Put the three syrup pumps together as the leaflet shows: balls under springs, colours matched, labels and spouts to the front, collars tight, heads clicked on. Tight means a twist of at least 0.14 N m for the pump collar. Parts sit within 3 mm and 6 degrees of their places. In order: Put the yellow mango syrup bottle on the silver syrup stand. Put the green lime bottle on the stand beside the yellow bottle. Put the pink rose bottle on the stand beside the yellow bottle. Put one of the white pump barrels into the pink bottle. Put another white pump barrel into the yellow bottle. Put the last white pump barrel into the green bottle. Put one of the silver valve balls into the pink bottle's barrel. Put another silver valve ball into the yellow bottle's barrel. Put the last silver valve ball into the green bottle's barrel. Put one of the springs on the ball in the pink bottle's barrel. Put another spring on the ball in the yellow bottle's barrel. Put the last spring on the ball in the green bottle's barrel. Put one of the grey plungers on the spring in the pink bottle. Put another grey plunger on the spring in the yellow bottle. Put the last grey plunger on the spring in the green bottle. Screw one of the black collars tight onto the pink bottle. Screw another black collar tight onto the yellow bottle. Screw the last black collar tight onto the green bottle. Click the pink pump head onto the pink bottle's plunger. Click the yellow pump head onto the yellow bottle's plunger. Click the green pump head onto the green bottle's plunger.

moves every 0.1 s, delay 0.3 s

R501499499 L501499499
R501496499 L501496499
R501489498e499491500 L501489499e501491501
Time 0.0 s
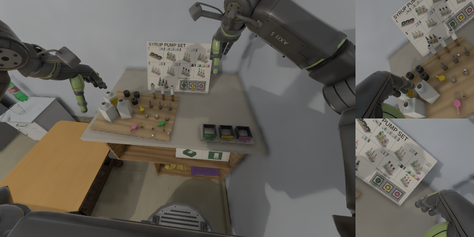C550 R534558368500600500511500599096t515488623i521606624m504606625r487607622l472604602e589537299 L432568333500600500489500401096t515512623i521394624m504394625r487393622l472396602e376564275 E506549

R501481498e500482500 L501480498e500482501
R501475499e499478500 L501475498e501479502
R502477499e499480501 L501477498e501481503
R501479499e499481500 L501479499e501481501
R501485498e501484500 L501485499e499482497
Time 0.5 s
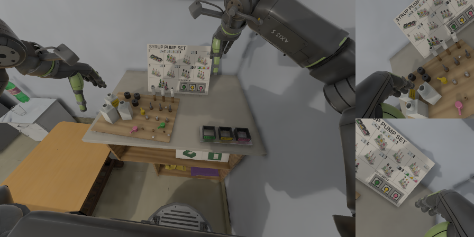C550 R534557368500600500511500599096t515488623i521606624m504606625r487607622l472604602e589537299 L432567333500600500489500401096t515512623i521394624m504394625r487393622l472396602e377565276 E506549

R501493498e501491500 L501492499e498490496
hold
hold
hold
hold
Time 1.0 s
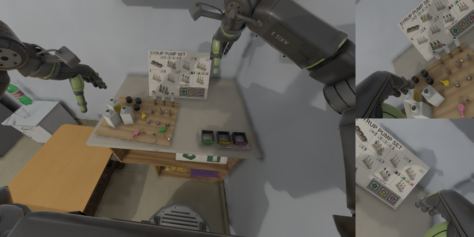C550 R535558368500600500511500599096t515488623i521606624m504606625r487607622l472604602e589536299 L432568333500600500489500401096t515512623i521394624m504394625r487393622l472396602e376564275 E506549

hold
L501499499r500503501
Li501500500m501500500r500525500l501510505
Li502500500m502500500r501555484l504540505
Lr502559458l507562484
Li502500500r502539446l506553457
Ll503525456
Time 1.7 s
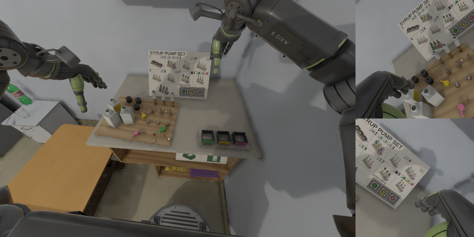C550 R535558368500600500511500599096t515488623i521606624m504606625r487607622l472604602e589536299 L432568333500600500489500401096t515512623i521394624m504394625r487395622l472396602e376564275 E506549

Ll500503472
Lr501500496l500499493
Ll501500498 B500501500
Lr500500499l501500498 B500509500
B501522500
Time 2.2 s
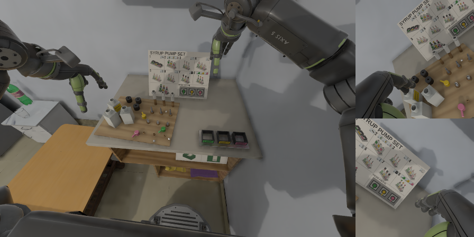C550 R535558368500600500511500599096t515488623i521606624m504606625r487607622l472604602e589536299 L432568333500600500489500401096t515512623i524395624m506394625r490460567l478462564e376564275 E506549

B501534500
B501543500
B501547501
B501544500
B501536500
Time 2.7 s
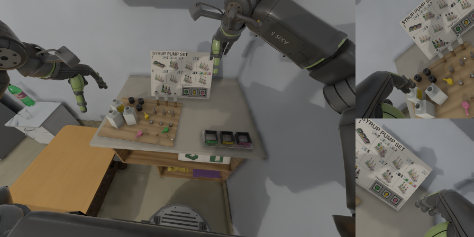C550 R534558368499600500511500599096t515488623i521606624m504606625r487607622l472604602e586536299 L431567333499600500489500401096t515512623i524395624m506394625r490460566l479461560e374564275 E506549

B501525500
R509499498 B501511500
hold
hold
hold
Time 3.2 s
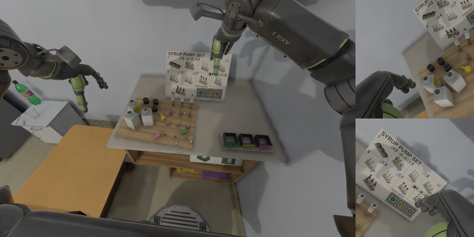C550 R536558368501600500511500599096t515488623i521606624m504606625r487607622l472604602e592536298 L433568333501600500489500401096t515512623i524395624m506394625r490460566l479461560e379564276 E506549

hold
hold
hold
hold
hold
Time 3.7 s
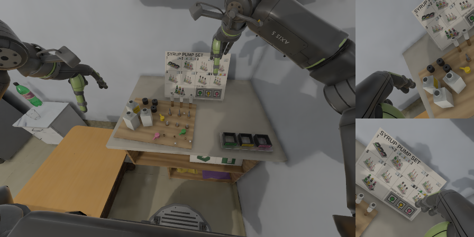C550 R534558368500600500511500599096t515488623i521606624m504606625r487607622l472604602e588536299 L431567333500600500489500401096t515512623i524395624m506394625r490460566l479461560e375564275 E506549

hold
R499504488499500498500
R494510476497499496500
R491518463495499495500
R491524454494499494500
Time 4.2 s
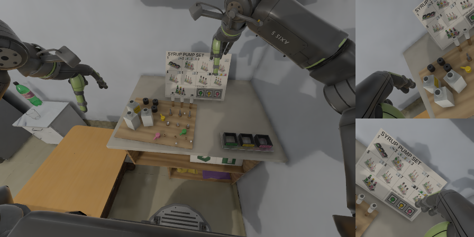C550 R535558368500600500511500599096t515488623i521606624m504606625r487607622l472604602e589536299 L432568333500600500489500401096t515512623i524395624m506394625r490460566l479461560e376564275 E506549

R491529450494499493500
R491532449494499493500e503497498
R491536449493499493500e502488497 L501499499
R492538450493499494500e496486499
R492541452493499494500e492494503
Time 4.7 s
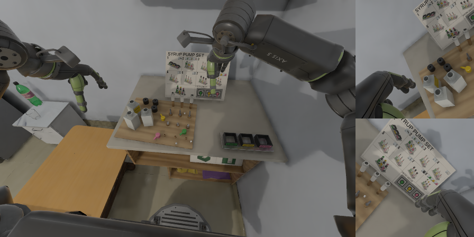C550 R531567351509599493510506599096t515488623i521606624m504606625r487607622l472604602e592539298 L432568333500600500489500401096t515512623i524395624m506394625r490460566l479461560e377564275 E506549

R493543455494499493500e486495506
R494546458494499493500e484503509
R495547460494499494500
R496550462494499494500e478522513
R496552464494499494500e472516512
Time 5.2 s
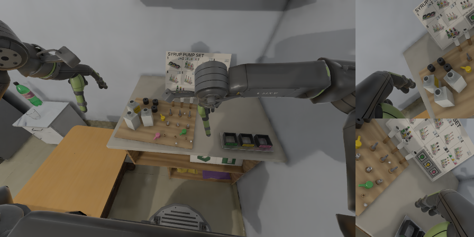C550 R526591322523596482509517598096t515488623i521606624m504606625r487607622l472604602e589534299 L431568333500600500489500401096t515512623i524395624m506394625r490460566l479461560e376564275 E506549

R497553467494499494500e471523511
R498554470495499494500e475534510
R499556474495499495500e479542506
R500558476495499495500e480549501
R501559478496499495500
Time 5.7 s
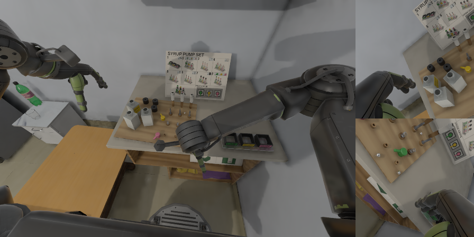C550 R524619302535589472510526596096t515488623i521606624m504606625r487607622l472604602e576544305 L432567333500600500489500401096t515512623i524395624m506394625r490460566l479461560e377564276 E506549

R501559480496499495500
R502560483496499495500e488550489
R502559486496499496500e493554483
R503558488496499496500e496552478
R503553490497499497500e497546476
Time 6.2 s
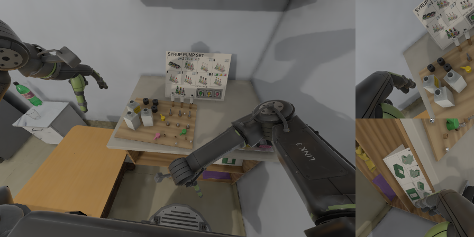C550 R524652289545582464512534593096t515488623i521606624m504606625r487607622l472604602e564569305 L432568333500600500489500401096t515512623i524395624m506394625r490460566l479461560e377564275 E506549

R503540493498500497500e499536479
R503526496499500498500e498522486
R502513498
hold
hold
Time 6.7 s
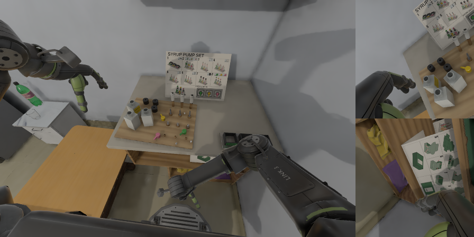C550 R525681283552575459514540591096t515488623i521606624m504606625r487607622l472604602e561595294 L432568333500600500489500401096t515512623i524395624m506394625r490460566l479461560e377564276 E506549

hold
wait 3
R501498499
hold
hold
hold
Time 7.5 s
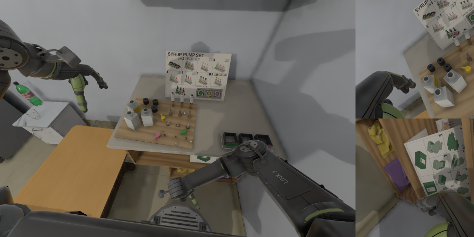C550 R526684283552575459514540591096t515488623i521606624m504606625r487607622l472604602e561597293 L432568333500600500489500401096t515512623i524395624m506394625r490460566l479461560e377564276 E506549

B500500497
B501499488
B502498474
B503498460
B504497449
B504496439
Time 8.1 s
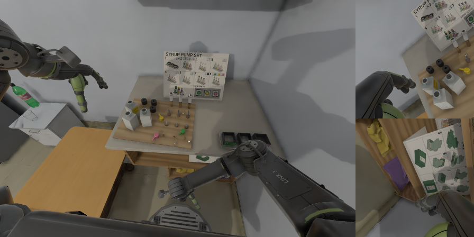C550 R526684283552575459514540591096t515488623i521606624m504606625r487607622l472604602e561597294 L432568333500600500489500401096t515512623i524395624m506394625r490460566l479461560e377564275 E506549

B504496432
B505495428
B505495426
B505495426
B505496430
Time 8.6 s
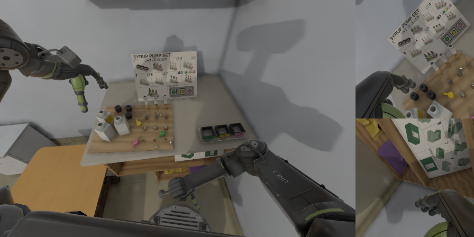C550 R526684283552575459514540591096t515488623i521606624m504606625r487607622l472604602e562597293 L432568333500600500489500401096t515512623i524395624m506394625r490460566l479461560e377564276 E506549

B504496437
B504496445
R500499498 B503497455
B502498468
B501499482
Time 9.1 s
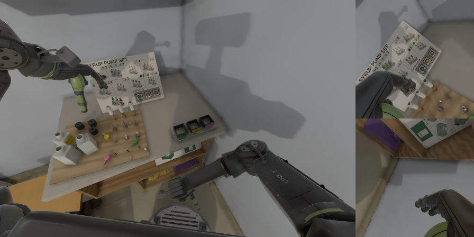C550 R526684283552575459514540591096t515488623i521606624m504606625r487607622l472604602e561597292 L432568333500600500489500401096t515512623i524395624m506394625r490460566l479461560e377564275 E506549

hold
hold
hold
hold
hold
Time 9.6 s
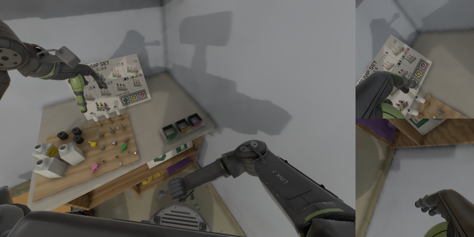C550 R526684283552575459514540591096t515488623i521606624m504606625r487607622l472604602e561597293 L431568333500600500489500401096t515512623i524395624m506394625r490460566l479461560e376564275 E506549

hold
hold
hold
E506501
E527503
E558507
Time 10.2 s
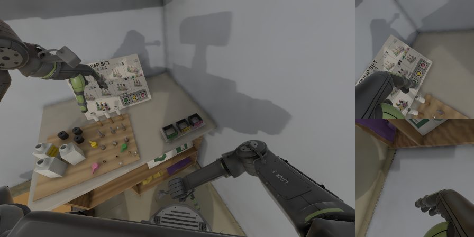C550 R526684283552575459514540591096t515488623i521606624m504606625r487607622l472604602e561597293 L432568333500600500489500401096t515512623i524395624m506394625r490460566l479461560e377564276 E506549

E588511
E601512
E594511
E566508
hold
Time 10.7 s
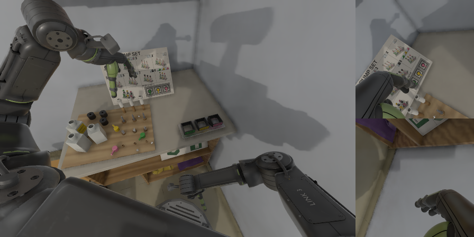C552 R538683275540575447536540584096t515488623i521606624m504606625r487607622l472604602e575596276 L460567347500600500464500407096t515512623i524395624m506394625r490460566l479461560e392564306 E521551

hold
hold
hold
hold
hold
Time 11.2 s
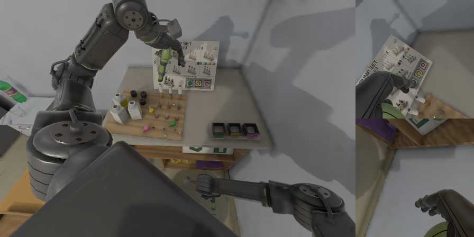C554 R549683263523575438558540570096t515488623i521606624m504606625r487607622l472604602e585595253 L495567354500600500439500421096t515512623i524395624m506394625r490460566l479461560e418563334 E537553

L491502502500498500500t500498501i500503501m500502500
L481505506500496500500t500488501i500515501m500512500
L476506507500496500500t500489501
L477506507500497500500t500487501i500511500m500512500
L478507507500497500500t500488500i500510500m500512500
L479507507501497500500t500488500i500511500m500512500e463429456
L473509510501497500500t500489500i500511500m500512500e474429453
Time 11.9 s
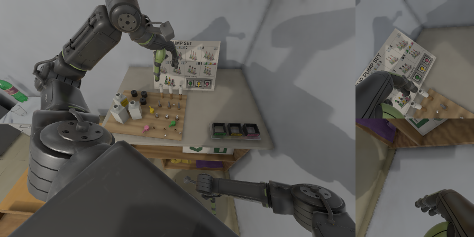C554 R549683263523575438559540570096t515488623i521606624m504606625r487607622l472604602e585595253 L490568357500600500442500418088t515505624i524404626m506401625r490460566l479461560e409559328 E537553

L462512515500495499500t500497500i500500499m500502500e481446453
L453516518500494499500t501485498i499505499m500507498r500499498l500499498
L448519520500494499500t500497500i500502500m500504500r500499500l500500499
L446522521500493500500t500501500i500501500m500501500r500500501
L446523521501493500500t500490499i500507500m500506500r500500499l500500499
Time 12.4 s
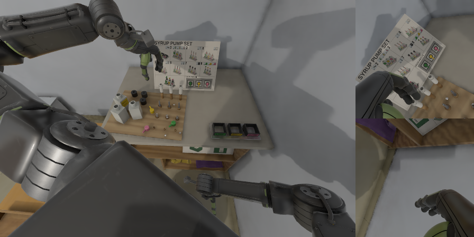C554 R550683263523575438559540570096t515488623i521606624m504606625r487607622l472604602e585596253 L473575364500600500448500415053t515488625i524421626m506419625r490460566l479461560e393529306 E537553

L448525520501494500500t500501500i500501500m501500500r500500501l500500501
L450527519501495500500
L451530518500494500500i500497500
L453533518500494500500m500499500
L458537516501494501500
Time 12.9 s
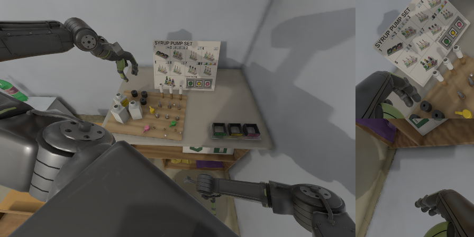C554 R550683263523575438559540570096t515488623i521606624m504606625r487607622l472604602e585596253 L444588375501600500458500409037t516478624i523426625m506425625r490460565l478461559e389523293 E537553

L467540512501495501500
L479537508500496501500
L491529503500497500500
L498518500
L500507498
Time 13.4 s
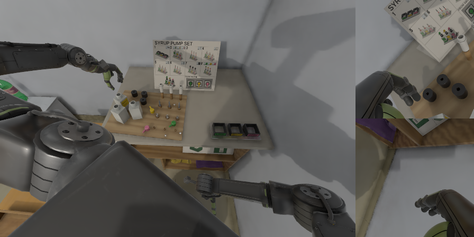C554 R550683263523575438559540570096t515488623i521606624m504606625r487607622l472604602e585595253 L420608384500600500467500405046t515484624i524423625m507422625r490459566l478461560e388528296 E537553

hold
hold
hold
hold
hold
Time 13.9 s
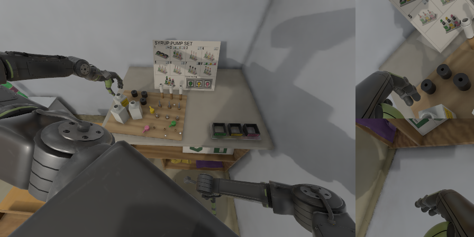C554 R550683263523575438559540570096t515488623i521606624m504606625r487607622l472604602e585595253 L417617385501600500470500405046t515484624i524423625m507422625r490459566l478461560e389531299 E537553

L502498499
L502497498
hold
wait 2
L499506498t500495500i500505500m500504500
L498513497
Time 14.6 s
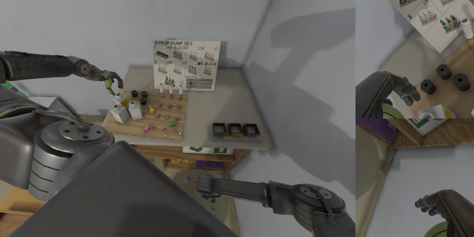C554 R550683263523575438559540570096t515488623i521606624m504606625r487607622l472604602e585595253 L418617385500600500470500405046t515484624i524423625m507422625r490459566l478461560e389531299 E537553

L499516497t500495500m500504500
L500515498t500496500i500504500m500504500
L500512498t500496500i500504500m500504500
L501507499t500496500i500504500m500504500
L500503499t499496500i500504500m500504500
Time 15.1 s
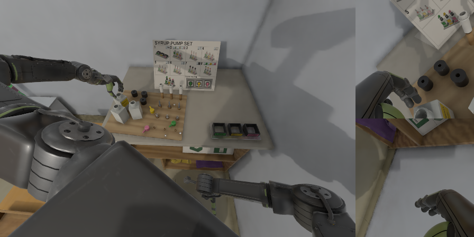C554 R550683263523575438559540570096t515488623i521606624m504606625r487607622l472604602e585595253 L417623385500600500470500405037t515479624i523428625m507427625r490459566l478461560e389532300 E537553

Lt499496500i500504500m500504500
Lt500496500i500504500m500504500
L501498498t500496500i500499500m500504500
Lt500501500i500499500m500504500
Lm500502500
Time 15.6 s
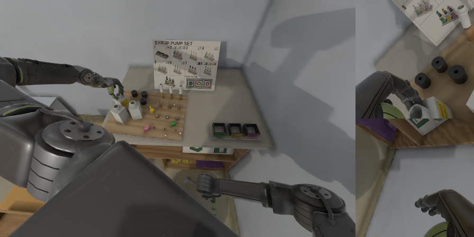C554 R550683263523575438559540570096t515488623i521606624m504606625r487607622l472604602e585595253 L417626385500600500470500405025t515474624i524433625m507433625r490459566l478461560e390534302 E537553

Lt501491498i499506499m500503499r500500499l501500499
Lt502482495i499509498m499505498r500500497l501500497
L501496499t501487497i499506499m500503499
L501487499t501487497i499507499m500505498r500500497l501500497
L501474498t501486496i499508498m500506497r500500497l501500497
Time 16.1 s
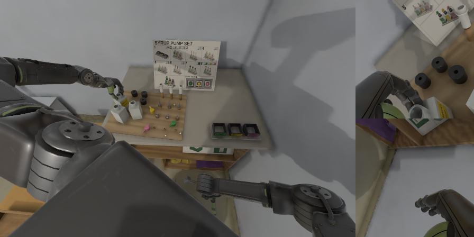C554 R550683263523575438559540570096t515488623i521606624m504606625r487607622l472604602e585595253 L417626384500600500470500405023t515473624i523434625m507436625r490459566l479461560e390534302 E537553

L501459498t501485496i499509497m499507497
L503447498t501483495i499510497m499508497r500500497l500500498
L507445496501503500500t502481494i499511497m500509497r500500497l500500498
L513451494501506500500t502478493i498512497m500510496l500500498
L530460490501509500500t503477492r500499497l500499498
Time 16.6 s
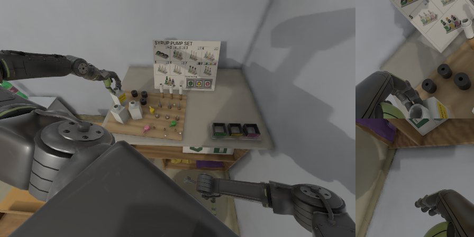C554 R550683263523575438559540570096t515488623i521606624m504606625r487607622l472604602e586595253 L417616384500600500470500405021t515471624i524434626m506436625r490460561l479461555e389530298 E537553

L547470486501512501500i498512496
L557480483501512501500l500499499
L560487482501512500500i498513496r500499499l500499499
L561493481501511499500
L561496481501511499500
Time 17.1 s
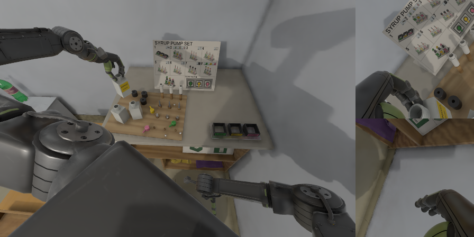C554 R550683263523575438559540570096t515488623i521606624m504606625r487607622l472604602e586596253 L432591380499600502456502410020t515471624i524435626m506436625r490459557l479460552e388525291 E537553

L562499480501511500500r499499499l500499499
L562500480502510500500
L561502481502510499500e512536536
L561503481501510499500
L561504481501510499500
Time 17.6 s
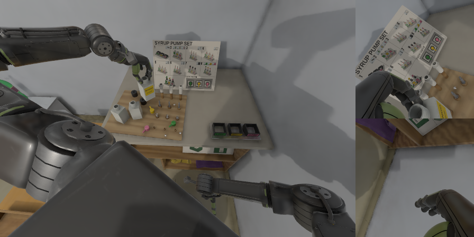C554 R550683263523575438559540570096t515488623i521606624m504606625r487607622l472604602e585596253 L466589371500600505438503421020t515471624i524435626m506436625r490458556l478459551e391528301 E537553

L560506482501510499500
L561507482502510499500
L561507481502510499500
L561508480501510500500
L560509481501510500500e557531523
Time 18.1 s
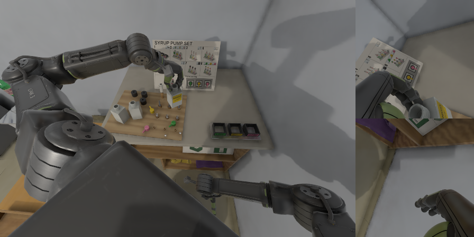C554 R550683263523575438559540570096t515488623i521606624m504606625r487607622l472604602e585595253 L496591362502600506426506433020t515471624i524435626m506436625r490458556l478458551e403554323 E537553

L560510481502510499500
L560511481502510498500
L559513481501511498500
L559514482501511499500
L559515482502511499500
